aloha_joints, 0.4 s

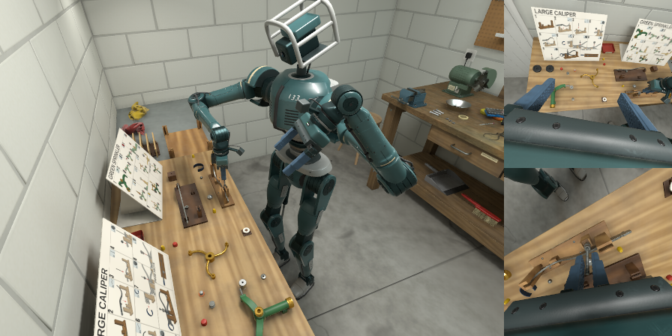R joints 74 35 -91 116 -106 86 -68, 369 -98 134, 1 1 -100, 51 86 1, 14. L joints 54 70 -4 115 -85 98 8, 419 337 480, 60 -35 -72, -51 -86 0, 110. Torso joints 501. Base. Camera 850 793 896, -47 -66 -58, -80 60 -2
[0.948, 1.223, -0.063, 2.014, -1.479, 1.715, 0.136, 1.00, 1.295, 0.618, -1.585, 2.030, -1.858, 1.509, -1.184, 0.13, 0.501, 0.000, 0.000, 0.000]

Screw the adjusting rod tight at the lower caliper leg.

[0.948, 1.223, -0.063, 2.014, -1.479, 1.715, 0.136, 1.00, 1.316, 0.617, -1.609, 2.027, -1.844, 1.490, -1.540, 0.00, 0.501, 0.000, 0.000, 0.000]
